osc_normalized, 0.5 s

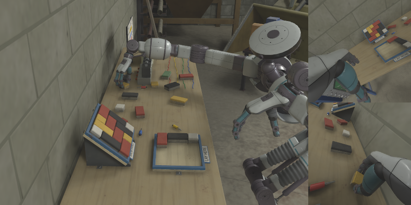R 957 -462 33, 0 0 -100, 62 79 0, 45, tips 21 24 154, 29 89 155, 6 91 154. L 414 624 290, 0 0 -100, -100 0 0, 119, tips 21 14 152, 30 -130 154, 6 -130 154. Base. Camera 791 1681 914, -1 -90 -43, -100 1 0

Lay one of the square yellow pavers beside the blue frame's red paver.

[0.001, 0.010, 0.180, 0.000, 0.000, 0.000, 0.53, 0.012, 0.095, -0.025, 0.001, -0.072, -0.020, 0.000, -0.045, -0.013, 0.000, 0.000, 0.000, 0.000, 0.000, 0.000, -1.00, 0.000, 0.000, 0.000, 0.000, 0.000, 0.000, 0.000, 0.000, 0.000, 0.000, 0.000, 0.000]
